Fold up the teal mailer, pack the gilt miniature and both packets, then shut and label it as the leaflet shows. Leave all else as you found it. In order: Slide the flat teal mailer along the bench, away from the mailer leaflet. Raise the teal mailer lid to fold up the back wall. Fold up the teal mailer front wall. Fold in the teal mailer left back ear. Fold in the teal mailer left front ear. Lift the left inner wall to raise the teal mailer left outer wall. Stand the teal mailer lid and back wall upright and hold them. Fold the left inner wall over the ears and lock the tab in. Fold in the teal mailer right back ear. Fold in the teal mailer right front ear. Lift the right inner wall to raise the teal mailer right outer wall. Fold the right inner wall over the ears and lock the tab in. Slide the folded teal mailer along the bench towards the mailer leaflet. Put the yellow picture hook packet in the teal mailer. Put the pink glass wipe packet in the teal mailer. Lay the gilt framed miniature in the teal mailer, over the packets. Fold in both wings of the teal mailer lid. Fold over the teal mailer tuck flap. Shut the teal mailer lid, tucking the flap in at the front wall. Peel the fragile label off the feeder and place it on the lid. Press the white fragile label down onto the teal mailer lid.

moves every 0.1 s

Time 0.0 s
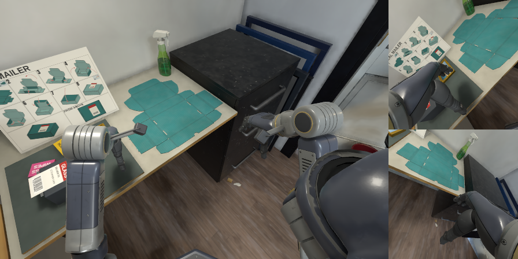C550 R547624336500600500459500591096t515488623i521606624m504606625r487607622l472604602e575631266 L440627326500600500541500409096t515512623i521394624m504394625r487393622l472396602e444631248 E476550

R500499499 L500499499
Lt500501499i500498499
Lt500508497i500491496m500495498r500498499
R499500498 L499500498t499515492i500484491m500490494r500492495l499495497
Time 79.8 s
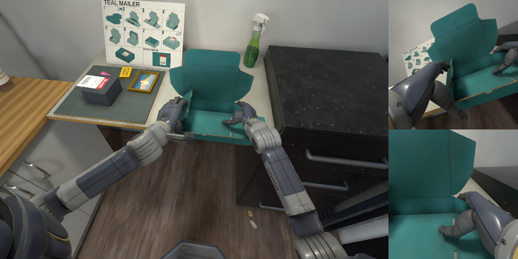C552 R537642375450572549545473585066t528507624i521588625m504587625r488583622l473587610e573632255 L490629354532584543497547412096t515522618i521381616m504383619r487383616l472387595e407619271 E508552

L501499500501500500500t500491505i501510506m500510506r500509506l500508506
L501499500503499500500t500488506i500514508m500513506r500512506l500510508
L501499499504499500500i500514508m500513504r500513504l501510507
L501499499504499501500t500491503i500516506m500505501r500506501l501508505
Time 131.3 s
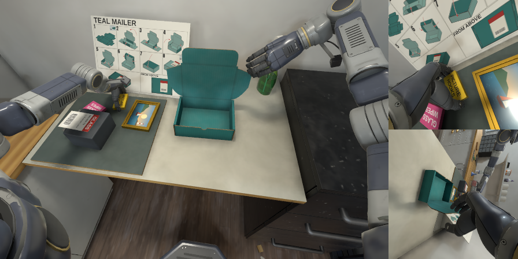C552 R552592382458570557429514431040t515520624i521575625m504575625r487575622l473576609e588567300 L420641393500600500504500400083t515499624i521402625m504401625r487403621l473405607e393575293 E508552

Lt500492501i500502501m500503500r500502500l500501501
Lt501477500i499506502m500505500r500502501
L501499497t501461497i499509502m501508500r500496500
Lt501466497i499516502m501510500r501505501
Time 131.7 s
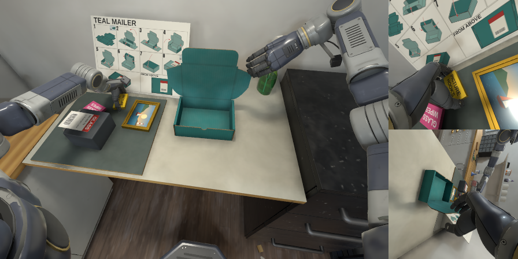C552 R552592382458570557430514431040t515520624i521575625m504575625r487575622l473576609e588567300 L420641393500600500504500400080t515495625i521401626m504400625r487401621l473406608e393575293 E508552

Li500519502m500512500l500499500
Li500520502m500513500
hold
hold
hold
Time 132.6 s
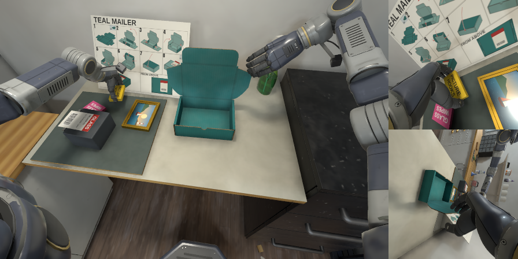C552 R552592382458570557430514431040t515520624i521575625m504575625r487575622l473576609e588567300 L420629392500600500504500400079t516496625i521402626m504403625r488403622l473406607e392566293 E508552

Re497498501 L519461489500501500500e499480499
L532474482500502500500e500484500
L540486478501502500500e501489501
L543494476501502500500e502492502
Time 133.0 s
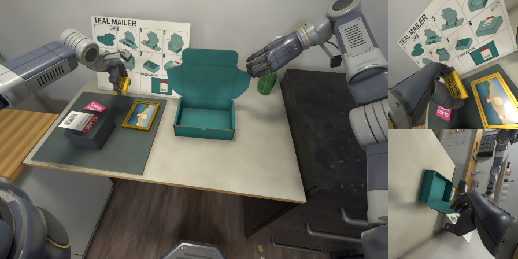C552 R552593382458570557429514430040t515520624i521575625m504575625r487575622l473576609e588567300 L432614386500600501502501400078t516496625i521402626m504403625r488403622l473406607e391559292 E508552

L545499474500503500500e505495506
L545500474500503500500e508494509
L545499475500502500500e510494511
L545499476500502499500e513497514
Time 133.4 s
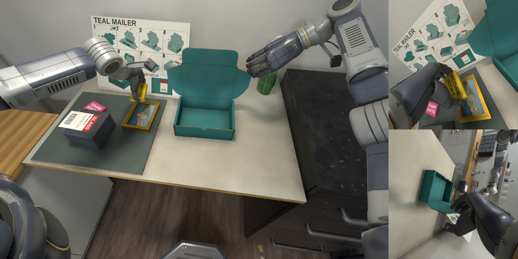C552 R552592382458570557429514431040t515520624i521575625m504575625r487575622l473576609e588567300 L452614375499600501499501400078t516496625i521402626m504403625r488403622l473406607e393555295 E508552

L546500479500502499500e517500518
L548501483500502500500e523501523
L549503489500503500500e527502525
L550504493499502500500t499468496e533502527
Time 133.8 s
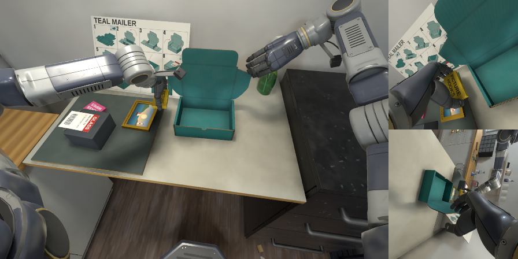C552 R552592382458570557429514431040t515520624i521575625m504575625r487575622l473576609e588567300 L473615369500600502495502400078t516496625i521402626m504403625r488403622l473406607e402556303 E508552

L550504495499501500500e538502527
L550504495500502500500e538504524
L550503496500502500500e541505522
L550503496e544506520
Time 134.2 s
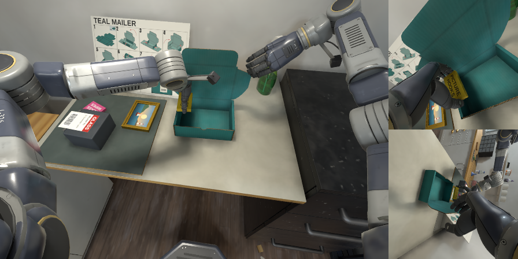C552 R552592382458570557429514431040t515520624i521575625m504575625r487575622l473576609e588567300 L495617367500600501493501400079t515496625i521403626m504403625r488403622l473406607e418557314 E508552

L550504495500501500500e545506517
L549505496500502500500e543507513
L544513500e543510510
L536519503e537514507
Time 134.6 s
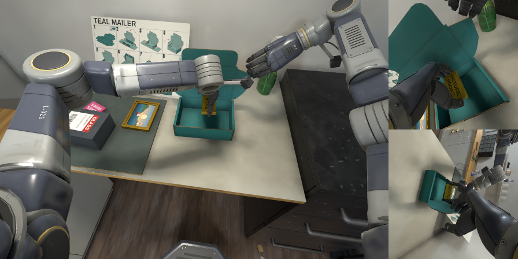C552 R552593382458570557429514431040t515520624i521575625m504575625r487575622l473576609e588568300 L516621367499600500491500400079t515496625i521403626m504403625r488403622l473406607e437560320 E508552

L520513503500501499500e522509504
L505504500
hold
hold
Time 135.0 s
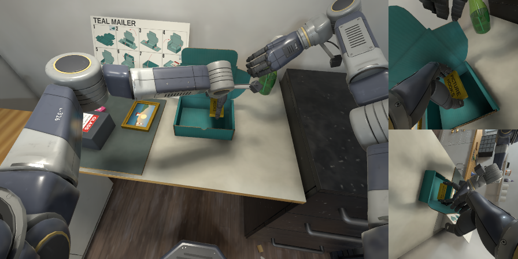C552 R552592382458570557429514431040t515520624i521575625m504575625r487575622l473576609e588567300 L521624368500600500490500400079t515496625i521403626m504403625r488403622l473406607e442562321 E508552

hold
hold
hold
L499500499
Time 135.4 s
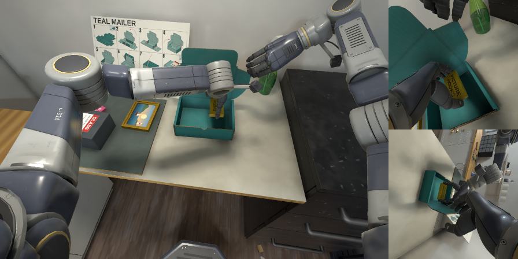C552 R552592382458570557429514431040t515520624i521575625m504575625r487575622l473576609e588567300 L521624368500600500490500400079t515496625i521403626m504403625r488403622l473406607e442562321 E508552

hold
hold
hold
L499513499
L498527499
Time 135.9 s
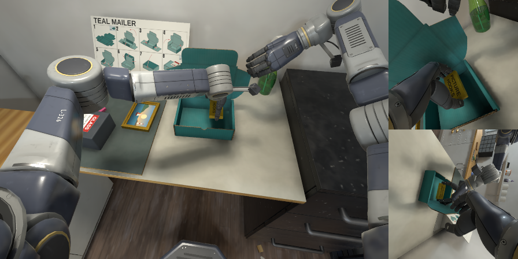C552 R552592382458570557429514431040t515520624i521575625m504575625r487575622l473576609e588567300 L521628368500600500490500400079t515496625i521403626m504403625r488403622l473406607e442563321 E508552

L499532499e505516500
L499530499
L499521499
L499512499
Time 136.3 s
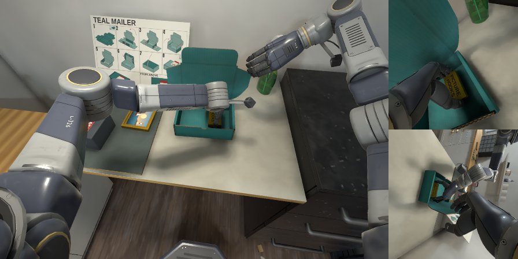C552 R552592382458570557429514430040t515520624i521575625m504575625r487575622l473576609e588567300 L521639368500600500490500400079t515496625i521403626m504403625r488403622l473406607e443569321 E508552

L499508498
L499508498
L499505499
hold
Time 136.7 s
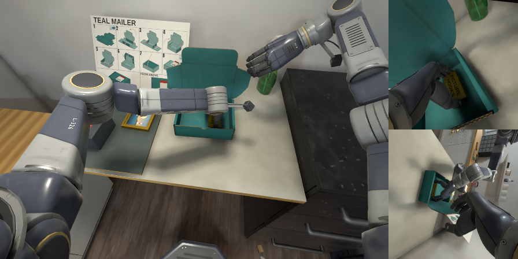C552 R552592382458570557429514431040t515520624i521575625m504575625r487575622l473576609e588567300 L521642368500600500490500400078t515496625i521403626m504403625r488403622l473406607e443571321 E508552

hold
Lt500484499i500509501m500505500r500502500
Lt501500500i500501500m500501500r500500501
Lt500501500i500498500m500498500r500498500l500499499
Lt500502500m500497500r500497500l500497499
Lt500502500i500496500m500495500r500496500l500496498
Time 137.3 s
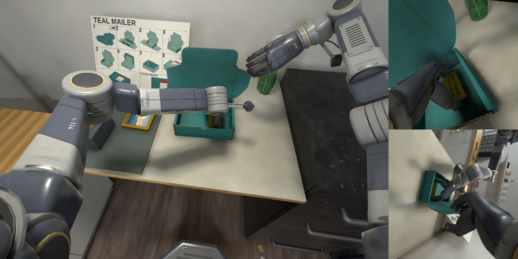C552 R552592382458570557429514431040t515520624i521575625m504575625r487575622l473576609e588567300 L520642368500600500490500400085t515500624i521400626m504401625r487400622l472404606e443571321 E508552

Lt500509499i500494498m500493500r500494500l500494498
Lt500508500i500494498m500492500r500497500
Li500499500r500500499
Li500499500m501496500r500501500
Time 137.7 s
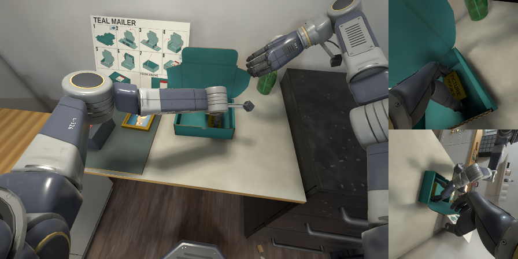C552 R552592382458570557429514431040t515520624i521575625m504575625r487575622l473576609e588567300 L520642368500600500490500400096t515509624i521397625m504393625r487397621l473401605e443571321 E508552

Ll499498499
Li500502501
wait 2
L498475497m500500499e497487501
L494452496500499500500t500502499i500498499m500498498r500498500l500497498e490473501
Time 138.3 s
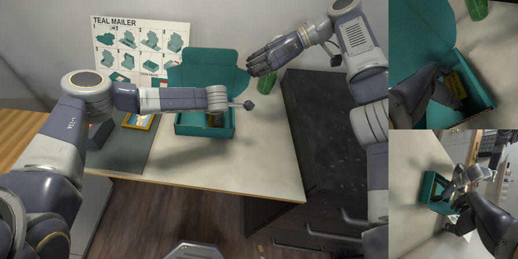C552 R552592382458570557429514430040t515520624i521575625m504575625r487575622l473576609e588567300 L520638367500600500490500400096t515508624i521398626m504392625r487397622l472400605e442569321 E508552

L484446496500497500500m500501500e484471500
Re497499502 L472455496500494500500m500503501e477476497
L458472499500491500500t500501500e470484494
L447489501500488500500e464494491
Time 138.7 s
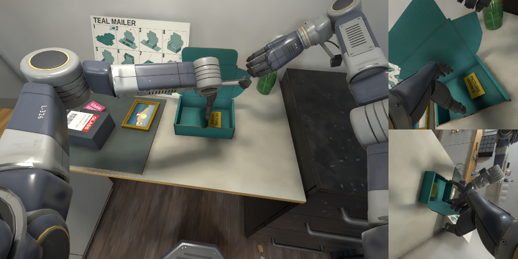C552 R552592382458570557429514431040t515520624i521575625m504575625r487575622l473576609e587567300 L509620367500600501499501400096t515510623i521396625m504394625r487395622l473400605e432558319 E508552

L442498502500487500500e461498488
L441500503500487501500e463498486
L441500503500487501500e465496484
L443500502501487500500e468498483
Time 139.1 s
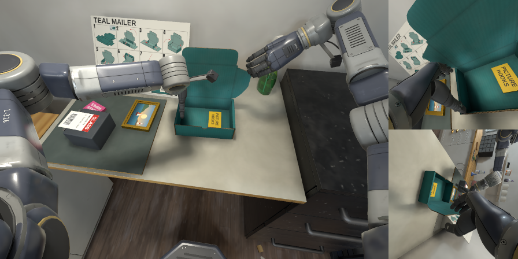C552 R552592382458570557429514430040t515520624i521575625m504575625r487575622l473576609e588567300 L483619368500600501519501402096t515510624i521396625m504395626r487395622l473400605e415557312 E508552

L443500503501486500500e470498482
L443500505500486500500
L443500508500486500500
L444500510500485500500e479500483
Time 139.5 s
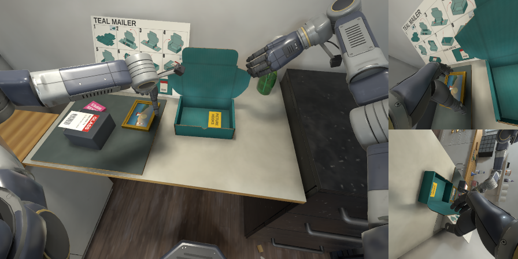C552 R552592382458570557429514431040t515520624i521575625m504575625r487575622l473576609e588567300 L458620370500600502539502408096t515510624i521396625m504395626r487395622l473400605e402557304 E508552

L444500511499484501500e483498485
L444499511499484501500e486500487
L444499511500484500500e489502489
L444499512500484500500e491500490
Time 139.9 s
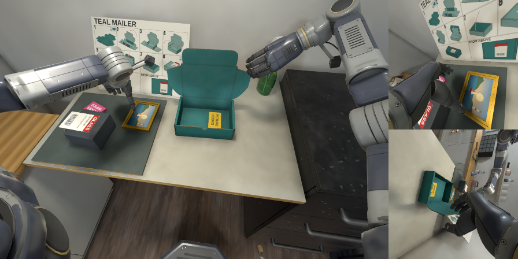C552 R552593382458570557430514431040t515520624i521575625m504575625r487575622l473576609e588568300 L433620375500600501560501420096t515510624i521396625m504395626r487395622l473400605e395557297 E508552

L445499512500485500500e493502492
L445498512500485500500e496502496
L445500511500484500500e498503498
L446504510500485501500e501506502
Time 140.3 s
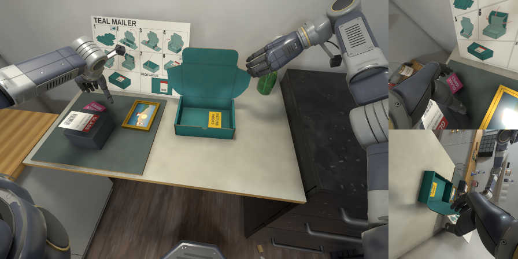C552 R552592382458570557429514431040t515520624i521575625m504575625r487575622l473576609e588567300 L409620381501600500577500437096t515510624i521396625m504395626r487395622l473400605e392557294 E508552

L457517508500488501500e503512504
L470528506500491500500
L485522503
L496507500501499501500
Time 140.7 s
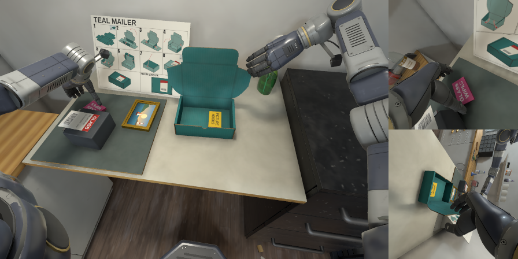C552 R552592382458570557429514431040t515520624i521575625m504575625r487575622l473576609e588567300 L394629384501600499585499448096t515510624i521396625m504395626r487395622l473400605e393562295 E508552

hold
hold
hold
hold
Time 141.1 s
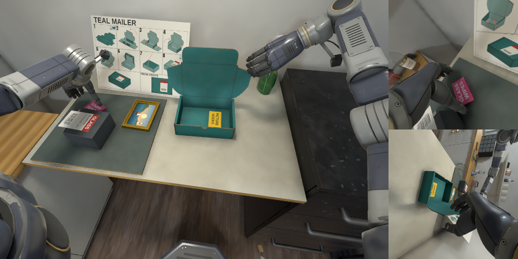C552 R552592382458570557429514431040t515520624i521575625m504575625r487575622l473576609e588567300 L394629384500600500585500448096t515510624i521396625m504395626r487395622l473400605e393563295 E508552

hold
L502499499
hold
hold
hold
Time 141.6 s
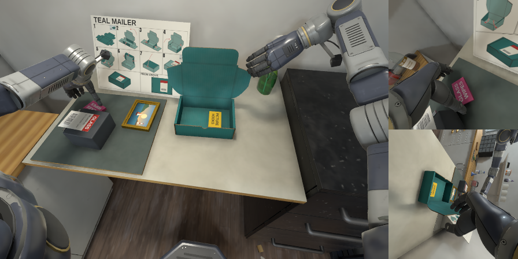C552 R552592382458570557430514431040t515520624i521575625m504575625r487575622l473576609e588567300 L395629384500600500585500448096t515510624i521396625m504395626r487395622l473400605e393563295 E508552

L500515498
L500530498
L500530498
L501519499e505509504
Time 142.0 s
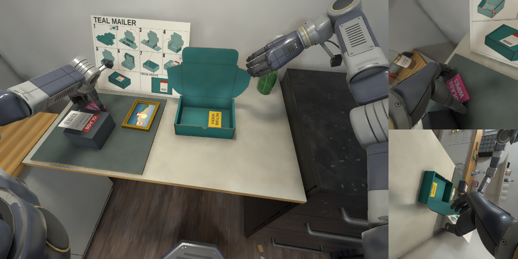C552 R552592382458570557429514431040t515520624i521575625m504575625r487575622l473576609e588567300 L394638384500600500585500448096t515510624i521396625m504395626r487395622l473400605e394568295 E508552

L501508499
hold
Lm500501500
hold
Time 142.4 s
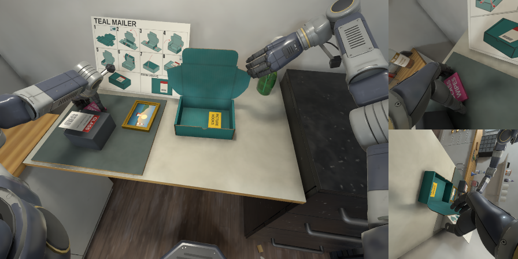C552 R552593382458570557429514431040t515520624i521575625m504575625r487575622l473576609e588568300 L394641384500600500585500448096t515510624i521396625m504395625r487395622l473400605e394570296 E508552

Lt500496501i500506501m500504500r500503500l499505502
Lt500488501i500515501m500512500r500511500l500512505
L501499498t500487501r500511500l500512504
Lt500489500i500511500m500512500r500511500l500506501
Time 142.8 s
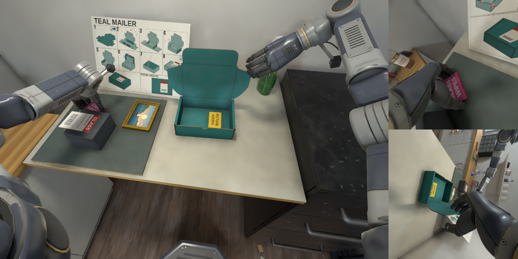C552 R552593382458570557430514431040t515520624i521575625m504575625r487575622l473576609e588568300 L395641384500600500585500448079t515500625i521408625m505405625r487406622l473414610e394569296 E508552

Lt500503500i500498500m499512500r500511500l500502500
Lt500496500i500503500m499500500r500505500l499495499
Lt501481501i500509501m500499500r500501500
Lt501467499i499516500m500503500r500503500
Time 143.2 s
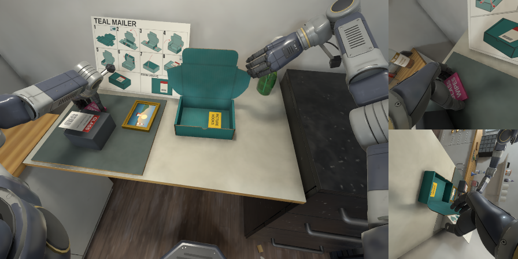C552 R552593382458570557430514431040t515520624i521575625m504575625r487575622l473576609e588568300 L395641384500600500585500448076t516499625i521409626m504408625r487409622l473413610e394569296 E508552

Lt501467499i499517500m500508500r501505500
Lt500469497i499520499m500510499l500499500
Lr501507500
Li500520499
hold
L501496499
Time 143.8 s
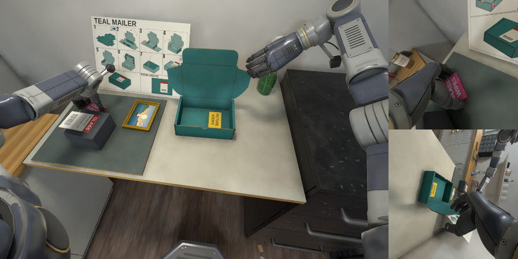C552 R552593382458570557429514431040t515520624i521575625m504575625r487575622l473576609e588568300 L395641384500600500585500448073t516498625i521410625m504410625r487410622l473411609e394570296 E508552

L501477499
L502456498
Re497499502 L512451496500503500500e497474498
L524458493500506500500e499476499
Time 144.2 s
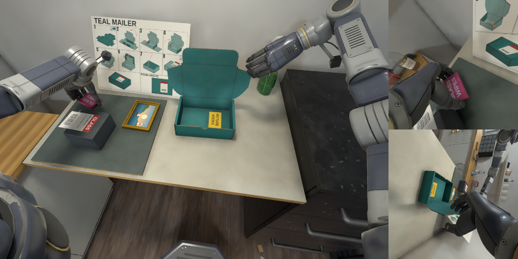C552 R552592382458570557430514430040t515520624i521575625m504575625r487575622l473576609e588567300 L397627383500600500584500446073t516498625i521410625m504410625r487410622l473411609e393562294 E508552

L538474491500510500500e500485499
L548489489500513500500e502494502
L552498488500514500500e504496504
L552499488500514500500e507498508
